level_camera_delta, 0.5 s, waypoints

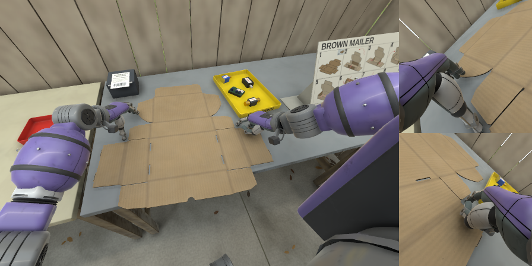R 194 482 380, -4 100 8, -48 -10 87, 0, tips 33 78 94, 28 111 121, 5 40 64, -10 37 59. L -268 461 417, 3 98 19, -19 19 -96, 96, tips 15 12 123, 21 -106 124, 4 -106 125, -13 -107 122. Base. Head -30 51. Camera 1263, 0 78 63, 100 0 0

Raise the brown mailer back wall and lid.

R493498480493496496500t500500500i501499500m500500500r500500500 L506502472500498500500t500500500 B500500500 E500500
